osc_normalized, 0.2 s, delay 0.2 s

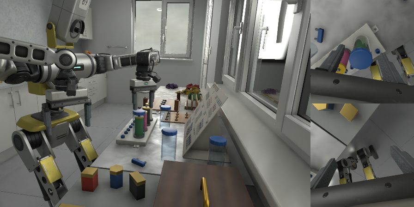R 361 -239 181, 0 0 -100, -30 -95 0, 110. L 409 118 180, 1 0 -100, -50 -87 0, 70. Base. Camera 895 -660 420, -46 85 -24, 87 49 3

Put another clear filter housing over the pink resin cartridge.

[0.000, 0.000, 0.000, 0.000, 0.000, 0.000, -1.00, 0.183, -0.083, 0.001, -0.005, 0.000, 0.208, -0.45, 0.000, 0.000, 0.000]
